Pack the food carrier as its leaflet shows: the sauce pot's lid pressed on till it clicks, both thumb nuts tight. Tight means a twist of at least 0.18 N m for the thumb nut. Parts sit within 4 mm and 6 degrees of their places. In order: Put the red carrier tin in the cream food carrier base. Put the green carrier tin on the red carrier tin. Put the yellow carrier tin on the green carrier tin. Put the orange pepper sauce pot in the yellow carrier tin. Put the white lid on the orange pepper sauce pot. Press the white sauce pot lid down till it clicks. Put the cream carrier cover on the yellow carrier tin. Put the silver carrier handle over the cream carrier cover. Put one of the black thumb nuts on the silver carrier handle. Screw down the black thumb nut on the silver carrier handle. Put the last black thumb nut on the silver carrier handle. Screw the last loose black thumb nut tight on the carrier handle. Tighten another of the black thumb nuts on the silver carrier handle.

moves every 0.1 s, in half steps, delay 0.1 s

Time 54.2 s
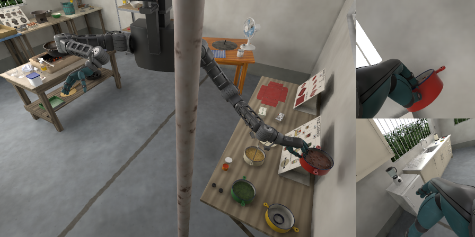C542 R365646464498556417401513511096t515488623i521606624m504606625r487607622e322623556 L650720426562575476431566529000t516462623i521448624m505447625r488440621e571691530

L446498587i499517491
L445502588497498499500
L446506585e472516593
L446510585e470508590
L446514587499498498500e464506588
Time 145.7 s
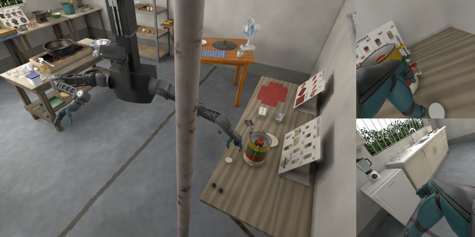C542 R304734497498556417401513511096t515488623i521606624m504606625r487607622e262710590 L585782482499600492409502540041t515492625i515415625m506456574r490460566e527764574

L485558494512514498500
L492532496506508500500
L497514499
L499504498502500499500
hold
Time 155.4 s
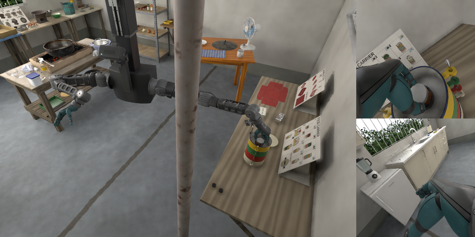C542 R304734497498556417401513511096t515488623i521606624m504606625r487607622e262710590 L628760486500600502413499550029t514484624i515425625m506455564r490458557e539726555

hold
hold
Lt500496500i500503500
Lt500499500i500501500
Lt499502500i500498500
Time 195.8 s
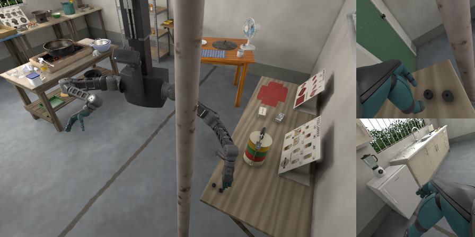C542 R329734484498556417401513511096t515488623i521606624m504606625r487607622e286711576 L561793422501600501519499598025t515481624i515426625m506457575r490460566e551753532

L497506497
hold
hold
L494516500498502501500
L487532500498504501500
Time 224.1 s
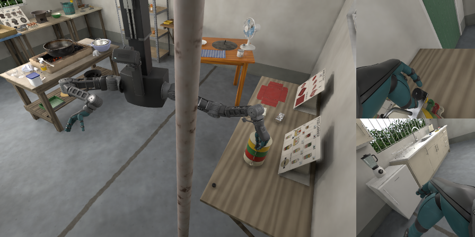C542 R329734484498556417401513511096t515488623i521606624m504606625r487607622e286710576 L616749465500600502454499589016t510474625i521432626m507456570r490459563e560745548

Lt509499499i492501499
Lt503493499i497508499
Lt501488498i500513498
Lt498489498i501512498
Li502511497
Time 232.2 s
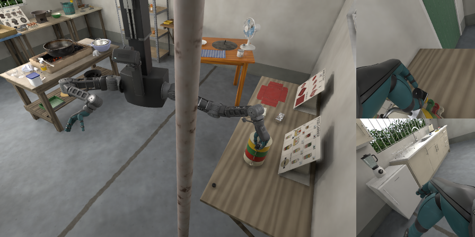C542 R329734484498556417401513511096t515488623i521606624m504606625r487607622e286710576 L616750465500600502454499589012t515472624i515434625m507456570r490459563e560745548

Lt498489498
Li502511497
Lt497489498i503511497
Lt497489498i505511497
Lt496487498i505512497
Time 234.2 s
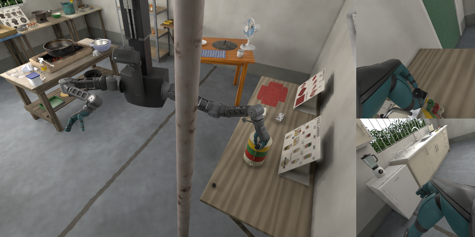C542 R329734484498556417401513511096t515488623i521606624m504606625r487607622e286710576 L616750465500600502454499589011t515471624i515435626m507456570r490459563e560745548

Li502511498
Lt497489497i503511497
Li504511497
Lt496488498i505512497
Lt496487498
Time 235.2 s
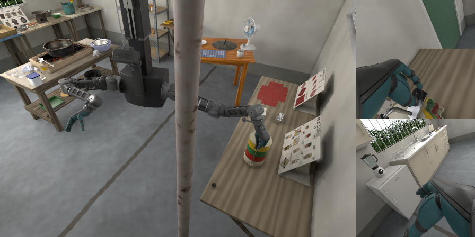C542 R329734484498556417401513511096t515488623i521606624m504606625r487607622e286710576 L616749466500600502454499589005t502468625i528441626m507456570r490459563e560745548

Lt495500499i505497500
Lt498502500i501496500
Lt505506500i495493500
Lt512508500i489493500
Lt515506500i487494500
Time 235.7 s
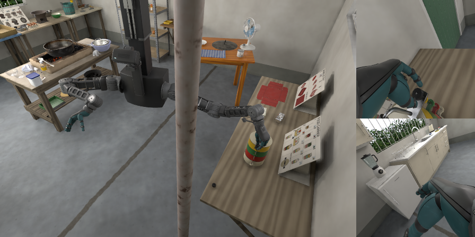C542 R329734484498556417401513511096t515488623i521606624m504606625r487607622e286710576 L616750465500600502454499589013t505473625i525434626m507456570r490459563e560745548

L500500500t511502500i490499500
Lt505495499i495505499
Lt502489498i499511498
Lt501487498i501512498
Lt498490498i502511498
Lt498490498
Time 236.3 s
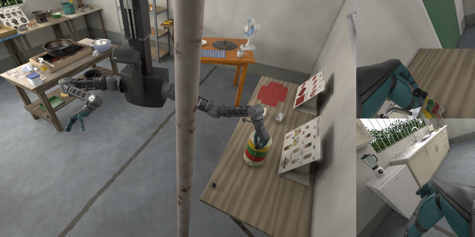C542 R329734484498556417401513511096t515488623i521606624m504606625r487607622e286710576 L616750465500600502454499589011t515471625i516435626m507456570r490459563e560745548

Lt497489497i504511497
Lt496488498i504512497
Lt496487498i505512497
Lt497486498i504513497
Lt498486498
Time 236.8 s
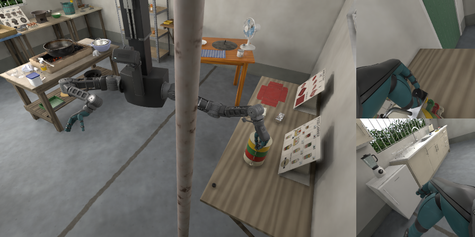C542 R329734484498556417401513511096t515488623i521606624m504606625r487607622e286710576 L616750465500600502454499589009t508470625i522438626m507456570r490459563e560745548

Lt500485498i501512497
Li499512497
Lt497497499i504500500
Lt496500500i505497500
Lt497501500i503496500
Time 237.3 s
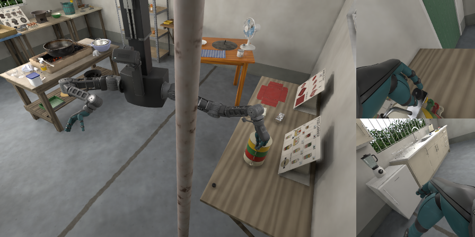C542 R329734484498556417401513511096t515488623i521606624m504606625r487607622e286710576 L616750466500600502454499589004t501468625i529442626m507456570r490459563e560745548

Lt502504500i498494500
Lt509507500i491492500
Lt514507500i486493500
Lt513504499i488497500
Lt508498499i493503499
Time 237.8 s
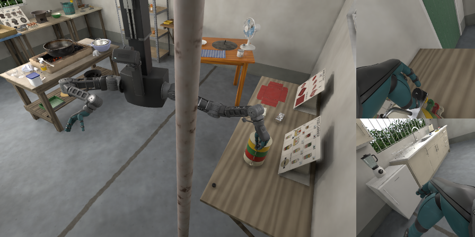C542 R329734484498556417401513511096t515488623i521606624m504606625r487607622e286710576 L616750465500600502454499589016t512475625i517431626m507456570r490459563e560745548

Lt504492498i499509498
Lt502488498i501512498
Lt499489498i502512498
Lt498490498
Lt497489498i503511497
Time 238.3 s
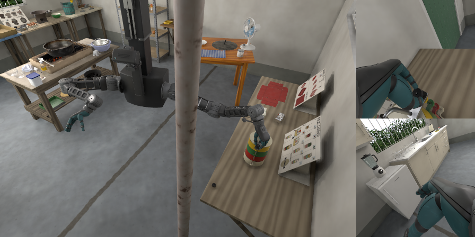C542 R329734484498556417401513511096t515488623i521606624m504606625r487607622e286710576 L616750465500600502454499589011t515471624i516436626m507456570r490459563e560745548

Lt496489498i503511497
Lt496488498i504512497
Lt496487498i504512497
Lt497486498i504513497
Lt498485498
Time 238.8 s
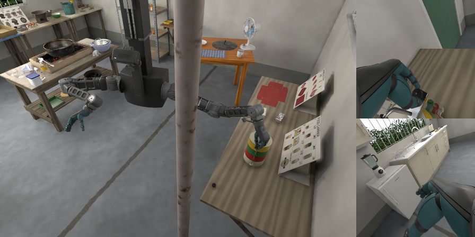C542 R329734484498556417401513511096t515488623i521606624m504606625r487607622e286710576 L616750465500600502454499589008t507470625i524439626m507456570r490459563e560745548

Lt500485498i500512497
Lt496496499i503501500
Lt495499499i504498500
Lt495501499i504497500
Lt500503500i501495500
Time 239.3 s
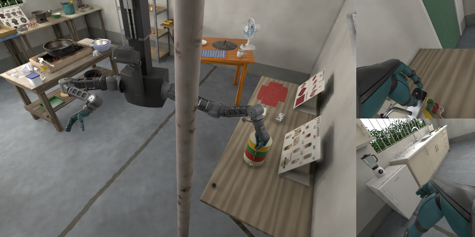C542 R329734484498556417401513511096t515488623i521606624m504606625r487607622e286710576 L616750466500600502454499589005t499467625i530440626m507456570r490459563e560745548

Lt506506500i494493500
Lt513507500i488493500
Lt514506500i486495500
L500500500t510501500i491500500
Lt505494499i496506499
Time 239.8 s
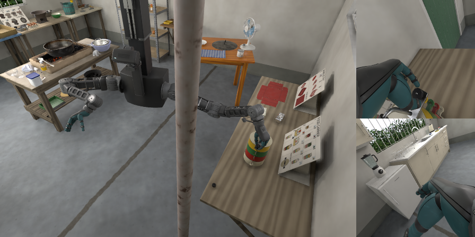C542 R329734484498556417401513511096t515488623i521606624m504606625r487607622e286710576 L616750465500600502454499589017t513475625i517431626m507456570r490459563e560745548

Lt502489498i500512498
Lt501488498i501512498
Lt498490498i502511498
Lt497490498i503511497
Lt497489498i504511497
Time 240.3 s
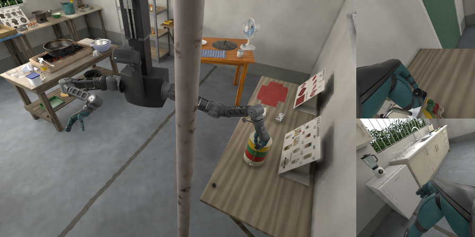C542 R329734484498556417401513511096t515488623i521606624m504606625r487607622e286710576 L616750465500600502454499589011t513471625i517436626m507456570r490459563e560745548

Lt496488498i504512497
Lt497487498i505512497
Lt497486498i504513497
Lt498485498i502513497
Li500512497
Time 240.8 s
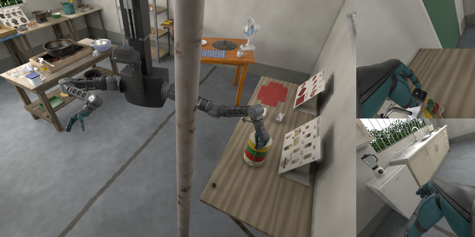C542 R329734484498556417401513511096t515488623i521606624m504606625r487607622e286710576 L616750466500600502454499589006t504469625i525440626m507456570r490459563e560745548

Lt502486498i499511497
Lt497498500i504500500
Lt496501500i505497500
Lt498502499i503495500
Lt504505499i497493500
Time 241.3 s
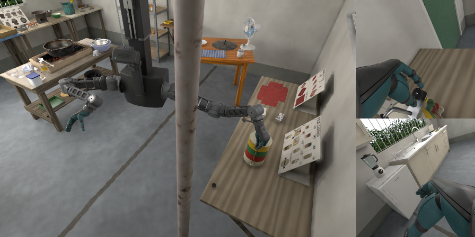C542 R329734484498556417401513511096t515488623i521606624m504606625r487607622e286710576 L616750465500600502454499589006t499468625i531439626m507456570r490459563e560745548

Lt511507500i490492500
Lt514507500i486494500
Lt512503500i489498500
Lt506497499i494504499
Lt503491498i499510498
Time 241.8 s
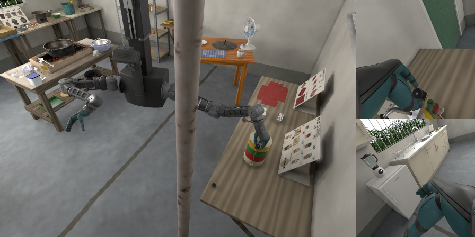C542 R329734484498556417401513511096t515488623i521606624m504606625r487607622e286710576 L616750465500600502454499589015t515474624i516432626m507456570r490459563e560745548

Lt501488498i501513498
Lt499489498i502512498
Lt498490498
Lt497489498i503511497
Lt496488498i504511497
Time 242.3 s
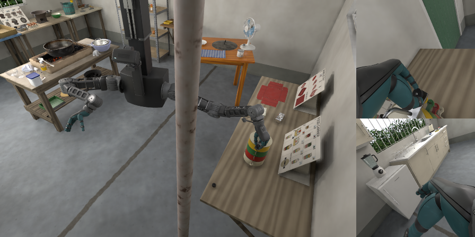C542 R329734484498556417401513511096t515488623i521606624m504606625r487607622e286710576 L616750465500600502454499589011t513471625i517436626m507456570r490459563e560745548

Lt496487498i505512497
Lt496486498i504512497
Lt497486498i503513497
Lt499485498
Li500512497
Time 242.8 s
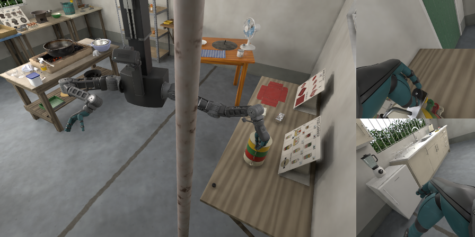C542 R329734484498556417401513511096t515488623i521606624m504606625r487607622e286710576 L616750466500600502454499589005t504468625i526440626m507456570r490459563e560745548

Lt496497499i503501500
Lt495500499i505498500
Li504496500
Lt501504500i500494500
Lt508507500i493493500
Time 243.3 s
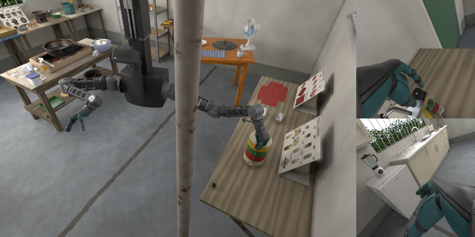C542 R329734484498556417401513511096t515488623i521606624m504606625r487607622e286710576 L616750465500600502454499589009t500470625i530437626m507456570r490459563e560745548

Lt513508500i486493500
Lt513505500i486495500
Lt509499499i492501499
Lt504493499i497508499
Lt502488498i501513498
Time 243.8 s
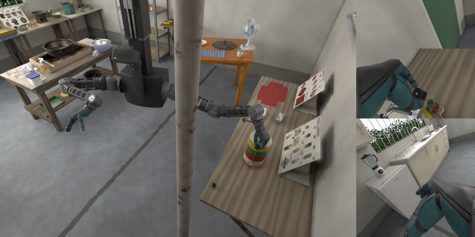C542 R329734484498556417401513511096t515488623i521606624m504606625r487607622e286710576 L616750465500600502454499589013t515473624i515434625m507456570r490459563e560745548

Lt499489498i502512498
Lt498490498
Lt497490498i502511497
Lt497489498i504511497
L500502500t496488498i504512497
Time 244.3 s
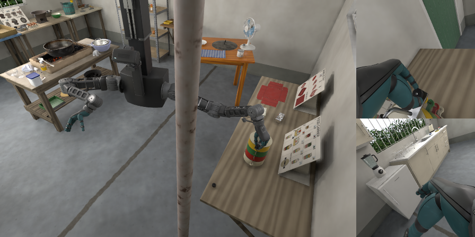C542 R329734484498556417401513511096t515488623i521606624m504606625r487607622e286710576 L616750465500600502454499589010t511471625i519436626m507456570r490459563e560745548

Lt496487498i504512497
Lt497486498i503513497
Lt499485498i503513497
hold
Lt497496500i503502500
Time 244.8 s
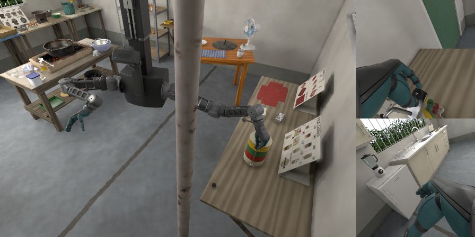C542 R329734484498556417401513511096t515488623i521606624m504606625r487607622e286710576 L616750466500600502454499589005t503468625i527441626m507456570r490459563e560745548

Lt497499500i504499500
Lt496500500i505497500
Lt499502500i502495500
Lt505505500i495493500
Lt512507500i489493500
